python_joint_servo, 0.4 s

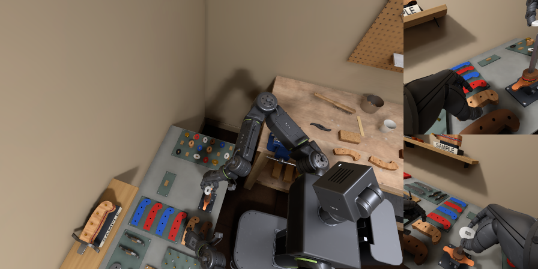R joints 108 44 -103 132 56 -63 111, 461 -40 180, 5 41 -91, 100 -6 2, 14, tips 12 20 104, 13 57 105, 5 37 53, -9 36 47, -18 35 42. L joints 107 58 -124 128 42 -37 97, 474 123 83, 0 -40 -92, -99 12 -5, 24, tips 13 -14 104, 13 -64 106, 6 -36 62, -8 -34 55, -18 -33 50. Torso joints 741. Base. Camera 409 237 1122, 14 -50 -86, -97 -25 -1
right.servo_j([1.884, 0.771, -1.803, 2.297, 0.976, -1.103, 1.937])
right.gripper.move(0.014)
right.move_thumb(0.012, 0.020, 0.104)
right.move_index(0.013, 0.057, 0.105)
right.move_middle(0.005, 0.037, 0.053)
right.move_ring(-0.009, 0.036, 0.047)
right.move_little(-0.018, 0.035, 0.042)
left.servo_j([1.864, 1.007, -2.173, 2.231, 0.725, -0.644, 1.686])
left.gripper.move(0.024)
left.move_thumb(0.013, -0.014, 0.104)
left.move_index(0.013, -0.064, 0.106)
left.move_middle(0.006, -0.036, 0.062)
left.move_ring(-0.008, -0.034, 0.055)
left.move_little(-0.018, -0.033, 0.050)
torso.move(0.741)
base.move(0.000, 0.000, 0.000)

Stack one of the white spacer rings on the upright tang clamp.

right.servo_j([1.813, 0.762, -1.835, 2.301, 0.868, -1.099, 1.977])
right.gripper.move(0.000)
right.move_thumb(0.014, 0.034, 0.101)
right.move_index(0.015, 0.042, 0.101)
left.move_index(0.013, -0.065, 0.106)
